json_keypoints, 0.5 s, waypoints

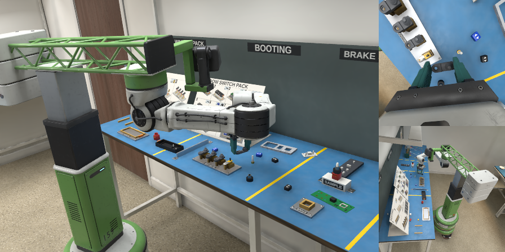R 518 309 943, -14 15 -98, 60 80 4, 53. Base. Camera 1060 -894 1581, -51 78 -37, 86 51 -10
{"arm": {"points": [534.8, 291.2, 1060.3, 496.1, 279.8, 941.4, 540.3, 338.4, 944.1]}, "base": [0.0, 0.0, 0.000]}

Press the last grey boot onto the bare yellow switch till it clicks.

{"arm": {"points": [508.3, 264.4, 1043.6, 456.6, 249.1, 931.8, 477.1, 309.2, 932.1]}}
